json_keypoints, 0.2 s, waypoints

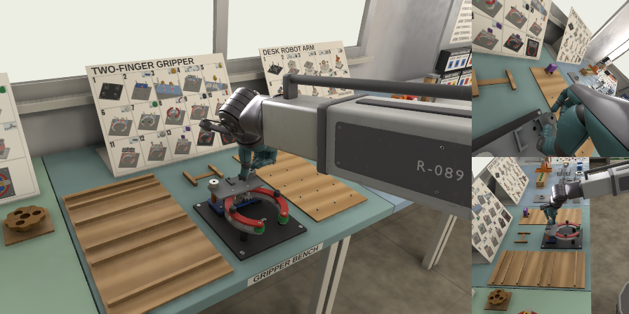R 692 -10 67, -1 0 -100, 58 -82 -1, 11, tips 17 27 104, 17 69 105, 6 36 86, -8 31 78, -18 32 70. Base. Camera 83 401 510, 75 -45 -48, -49 -87 5
{"arm": {"points": [693.0, -10.2, 186.6, 683.2, 2.8, 66.7, 701.0, -22.5, 66.5], "thumb": [17.5, 26.7, 104.4], "index": [17.5, 69.2, 105.4], "middle": [6.0, 36.0, 85.6], "ring": [-8.5, 31.2, 78.3], "little": [-18.4, 32.3, 70.3]}, "base": [0.0, 0.0, 0.000]}

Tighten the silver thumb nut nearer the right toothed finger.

{"arm": {"points": [691.3, -13.1, 187.2, 675.9, -10.5, 67.2, 706.9, -14.6, 67.2], "thumb": [18.4, 26.5, 104.9], "index": [17.5, 69.1, 105.1], "middle": [5.9, 36.1, 87.0], "ring": [-9.1, 31.1, 77.2], "little": [-18.3, 32.5, 70.7]}, "base": [0.1, -0.1, 0.000]}
